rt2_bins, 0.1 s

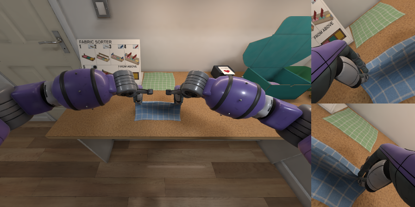R 569 -112 73, 1 0 -100, 100 -1 1, 0, tips 16 43 122, 21 58 124, 4 59 124, -13 57 122. L 573 85 73, 1 0 -100, -100 1 -1, 0, tips 16 -44 122, 21 -58 125, 4 -60 124, -12 -57 122. Base. Head 0 46. Camera 186 0 464, 70 0 -72, 0 -100 0

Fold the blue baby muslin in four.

0 133 128 136 128 128 128 255 128 128 128 128 128 128 128 128 128 128 127 128 133 129 136 128 128 128 255 128 128 128 128 128 128 128 129 129 128 128 128 128 128 128 128 128
